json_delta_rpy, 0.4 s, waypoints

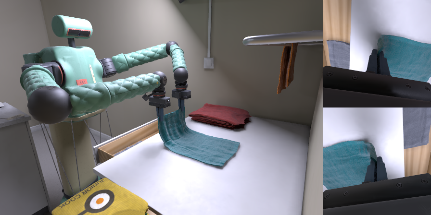R 664 26 949, 0 0 -100, -99 17 0, 3. L 700 226 950, 0 0 -100, 98 -17 0, 3. Base. Camera 1134 -758 1285, -48 83 -29, 87 49 -4

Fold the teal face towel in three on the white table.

{"right": {"position": {"x": 2.6, "y": 1.0, "z": -0.6}, "rotation": {"roll": 0.0, "pitch": 0.1, "yaw": 0.0}, "grip": 0.00}, "left": {"position": {"x": 2.1, "y": 0.0, "z": -1.3}, "rotation": {"roll": 0.0, "pitch": 0.1, "yaw": 0.0}, "grip": 0.00}}
